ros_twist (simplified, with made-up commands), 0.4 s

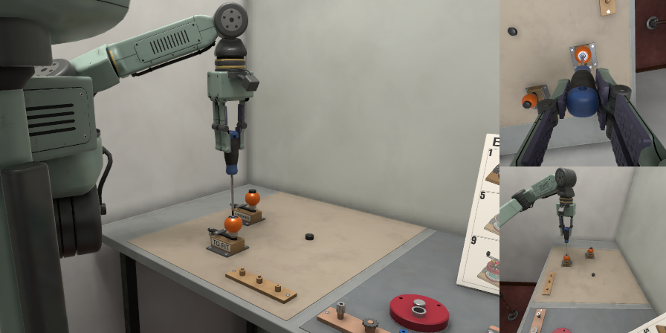R 674 28 250, 0 0 -100, -92 38 0, 29. Camera -93 -492 409, 83 51 -22, 52 -85 0

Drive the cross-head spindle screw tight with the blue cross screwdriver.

twist: {linear: {x: 0.002, y: -0.001, z: 0.000}, angular: {x: 0.00, y: -0.01, z: -0.70}}
gripper: {position: 0.020}
